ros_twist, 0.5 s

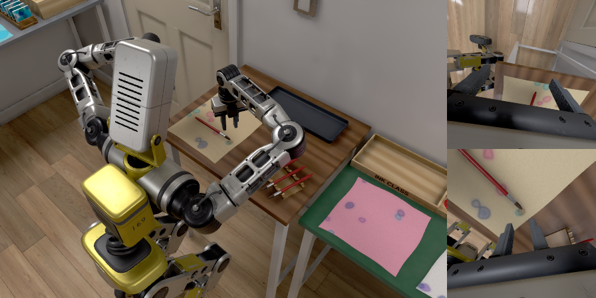R 390 -4 89, 0 1 -100, 86 -52 0, 30. L 322 282 112, 0 0 -100, 100 -1 0, 110. Base. Camera -275 -635 1004, 47 47 -75, 68 -73 -3

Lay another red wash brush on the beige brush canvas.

right_twist: {linear: {x: -0.011, y: -0.183, z: 0.026}, angular: {x: -0.01, y: 0.00, z: -1.29}}
right_gripper: {position: 0.030}
left_twist: {linear: {x: 0.000, y: 0.000, z: 0.000}, angular: {x: 0.00, y: 0.00, z: 0.00}}
left_gripper: {position: 0.110}
cmd_vel: {linear: {x: 0.000, y: 0.000}, angular: {z: 0.000}}
